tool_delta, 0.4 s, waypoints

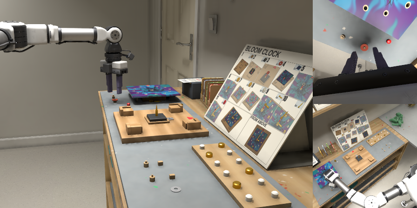R -171 297 1275, 0 100 -1, 79 -1 -61, 42. Base. Camera 1182, 0 27 96, 100 0 0

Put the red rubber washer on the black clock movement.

R501499504501501500500
